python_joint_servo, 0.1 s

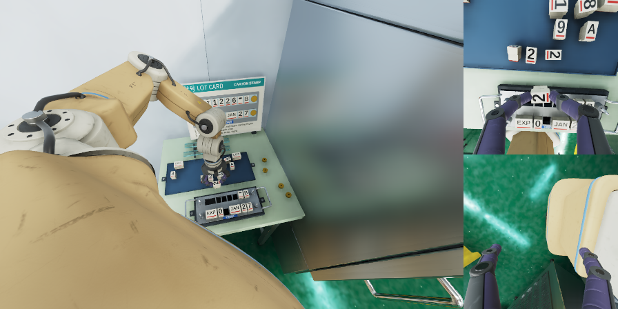R joints 8 20 -124 43 4 -22 30, -3 -303 597, 0 0 -100, 0 100 0, 126, tips 0 -74 146, 0 74 147. L joints 84 52 -119 121 -62 -20 -56, 265 327 938, 0 0 -100, 86 -51 0, 26, tips 0 21 146, 0 -22 146. Torso joints 658. Base. Head 43 50. Camera 69 53 1523, 46 44 -77, 68 -73 0
right.servo_j([0.148, 0.354, -2.161, 0.756, 0.075, -0.381, 0.522])
right.gripper.move(0.126)
right.move_thumb(0.000, -0.074, 0.146)
right.move_index(0.000, 0.074, 0.147)
left.servo_j([1.473, 0.915, -2.085, 2.115, -1.078, -0.350, -0.973])
left.gripper.move(0.026)
left.move_thumb(0.000, 0.021, 0.146)
left.move_index(0.000, -0.022, 0.146)
torso.move(0.658)
base.move(0.000, 0.000, 0.000)
head.move(0.754, 0.880)

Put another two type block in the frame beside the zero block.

left.servo_j([1.462, 0.816, -2.097, 2.176, -1.093, -0.397, -1.279])
left.gripper.move(0.012)
left.move_thumb(0.000, 0.009, 0.141)
left.move_index(0.000, -0.003, 0.139)
